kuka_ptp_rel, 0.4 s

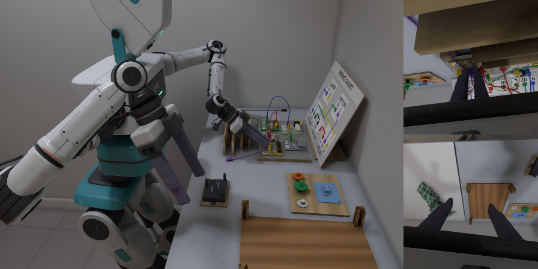R joints 106 93 -63 131 -80 105 -134, 342 -396 277, 43 -6 -90, 13 99 0, 89. L joints 96 48 -125 131 19 -74 109, 504 205 48, 77 5 -64, -6 100 1, 12. Torso joints 309. Base. Camera 489 -945 699, -18 86 -47, 98 18 -5

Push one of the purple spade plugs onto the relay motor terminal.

R: PTP_REL {A1 0.01, A2 -0.25, A3 0.03, A4 -0.20, A5 -0.03, A6 0.14, A7 0.04}
L: PTP_REL {A1 -2.35, A2 0.23, A3 1.21, A4 -0.75, A5 -1.22, A6 -0.10, A7 -0.55}
L: GRIP(0.0)
SET_torso({t1 -0.8})
